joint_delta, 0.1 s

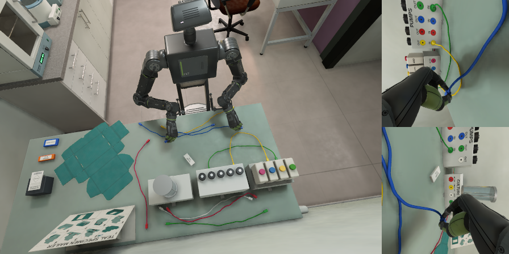R joints 6 34 -38 132 -19 -89 5, 403 -236 91, 29 -63 -72, 91 41 0, 1, tips 15 36 124, 16 59 125, 7 45 63, -10 43 56, -22 42 50. L joints -6 23 -30 129 -32 -85 1, 380 252 59, 19 68 -71, -96 28 1, 1, tips 15 -36 123, 16 -59 124, 7 -45 63, -10 -43 56, -22 -41 51. Torso joints 460. Base. Camera 845 -65 1175, -42 -1 -91, 14 99 -7

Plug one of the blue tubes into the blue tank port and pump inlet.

R546476469495534517450499t502512496i501489496m500500500r499500500l500500500 L518564530508611565457499t502482493i503518493m500500501r499501500l501499501 B500500500
